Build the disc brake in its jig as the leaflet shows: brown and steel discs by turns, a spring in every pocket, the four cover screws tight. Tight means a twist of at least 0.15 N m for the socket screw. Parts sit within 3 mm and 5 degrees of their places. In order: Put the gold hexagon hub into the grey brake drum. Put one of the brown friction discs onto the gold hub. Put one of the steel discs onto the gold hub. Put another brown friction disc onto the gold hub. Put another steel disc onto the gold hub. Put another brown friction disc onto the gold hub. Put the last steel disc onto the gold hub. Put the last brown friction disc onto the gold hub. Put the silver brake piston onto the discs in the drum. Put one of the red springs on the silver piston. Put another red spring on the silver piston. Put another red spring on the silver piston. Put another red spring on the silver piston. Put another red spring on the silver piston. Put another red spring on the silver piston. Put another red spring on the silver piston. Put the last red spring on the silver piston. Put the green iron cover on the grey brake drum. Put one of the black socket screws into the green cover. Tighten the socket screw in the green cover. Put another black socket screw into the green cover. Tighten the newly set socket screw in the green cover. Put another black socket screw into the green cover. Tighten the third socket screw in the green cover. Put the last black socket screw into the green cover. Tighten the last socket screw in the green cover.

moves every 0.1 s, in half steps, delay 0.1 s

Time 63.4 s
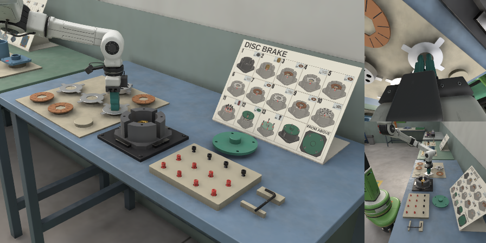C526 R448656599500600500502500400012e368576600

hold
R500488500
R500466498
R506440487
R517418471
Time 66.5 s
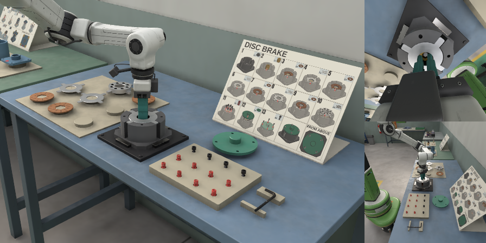C526 R476641553500600500502500400013e407582599

R498520500
R500514500
hold
R500502500
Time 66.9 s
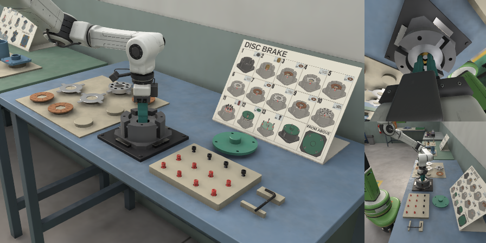C526 R476645553500600500502500400013e406584598

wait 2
R500498500500500500494
R500498500500500500494
R500498500500500500494
R500498500500500500495
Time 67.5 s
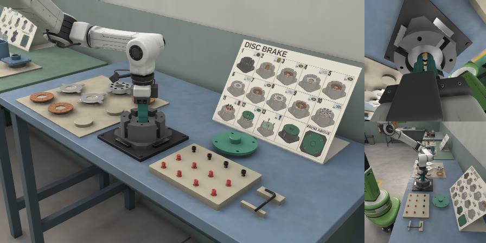C526 R476646553500600500502500400010e406584598

R500498500500500500495
hold
hold
hold
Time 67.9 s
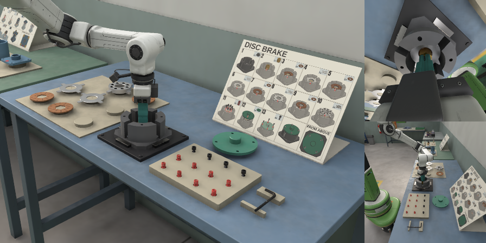C526 R476645553500600500502500400000e406584598

hold
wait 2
R500480500
R499462508e504480513
R497454538500496500500e488470522
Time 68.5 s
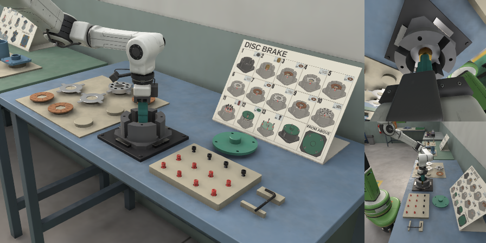C526 R476644553500600500502500400000e407584598

R496458570500492500500e469466525
R494470592500490500500
R493482598500490500500
R492490602500488500500
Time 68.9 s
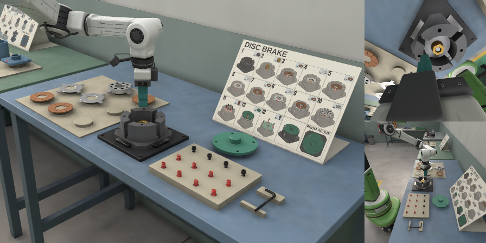C526 R475636566500600500507500400000e401577603

R492494604500488500500
R494498605500490500500
R494502603502490500500
R492504602502488500500e482478511
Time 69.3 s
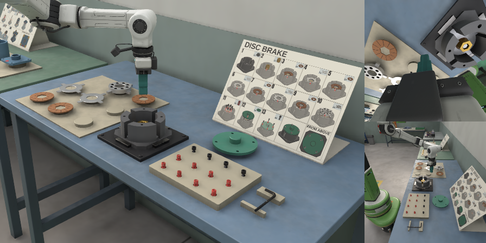C526 R474634588500600499515499401000e393573605

R492508602500490500500
R492518602500490500500
R493530596500490500500
R496546581502492498500
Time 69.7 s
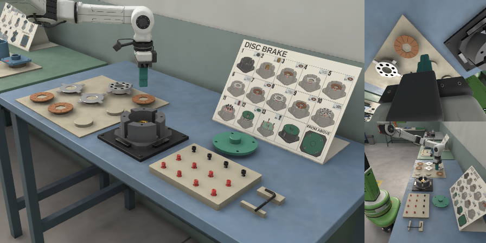C526 R472637610500600499522499403000e390570607

R497560562502492498500
R498554534
R498538512
R500520500
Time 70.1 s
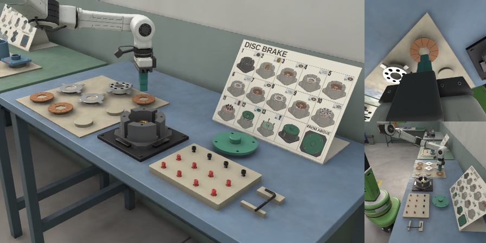C526 R471647623500600499528499404000e392574605

R500510498
R502504498
R500502498
hold
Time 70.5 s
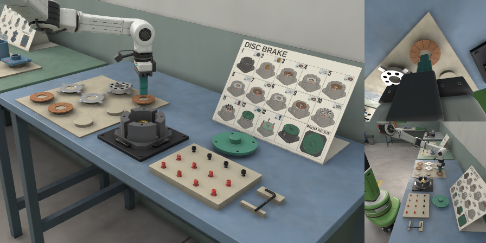C526 R471650623500600500528500404000e392575605

R500500500
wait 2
R500510502
R500522502
R498522500e506504499
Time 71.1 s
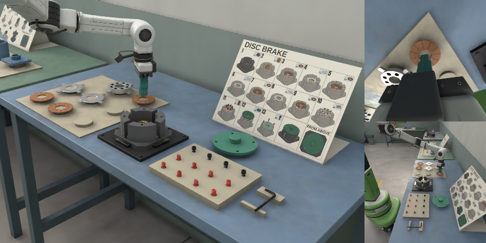C526 R471651623500600500528500404000e392576604

R498516500
R500510500
hold
hold
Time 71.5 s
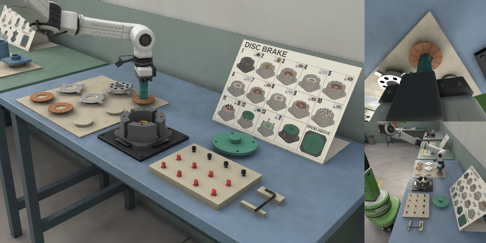C526 R471655624500600500527500404000e393576604

hold
R500500500500500500514
R500500500500500500508
hold
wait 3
